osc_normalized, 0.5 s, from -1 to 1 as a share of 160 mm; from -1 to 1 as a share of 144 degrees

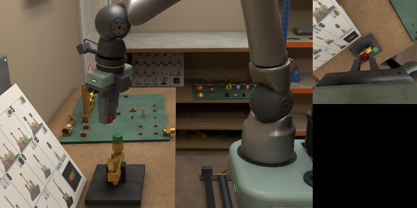R 458 178 191, 13 -8 -99, -49 -87 1, 23. Base. Camera 291 1065 549, 5 -94 -35, -100 -5 -2

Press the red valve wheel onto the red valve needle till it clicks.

[-0.053, 0.252, -0.276, 0.001, -0.001, 0.001, 1.00, 0.000, 0.000, 0.000]
